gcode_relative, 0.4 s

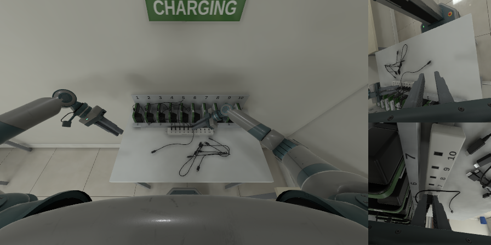R 583 -71 69, 0 71 -71, -100 0 1, 15. L 453 353 221, -15 -55 -82, 0 83 -55, 27. Base. Head 0 56. Camera 126 1 805, 56 0 -83, 0 -100 0

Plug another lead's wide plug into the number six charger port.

T1 G91 G1 X1.0 Y-1.1 Z-0.2 A0.0 B0.0 C0.0 S0.0
